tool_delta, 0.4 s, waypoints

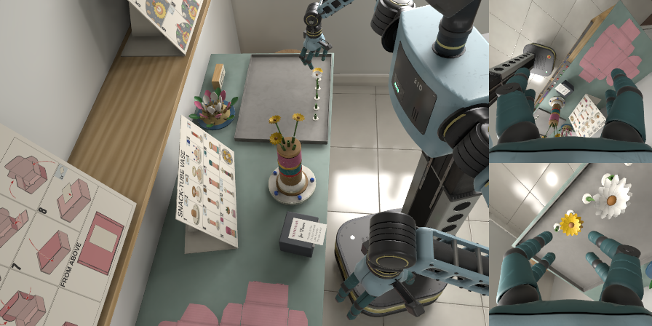R 123 1209 1334, 0 100 0, -77 0 -64, 50, tips 19 -33 131, 19 33 131, -19 33 131, -19 -33 131. L 138 817 257, 0 100 0, -89 0 -46, 112, tips 19 66 131, 19 -66 131, -19 -66 131, -19 66 131. Base. Camera 1362, -11 81 57, 99 14 0

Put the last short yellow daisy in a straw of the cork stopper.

R503502581499499501501t500500499i500500500m500500500r500500500 L500500500 B500500500
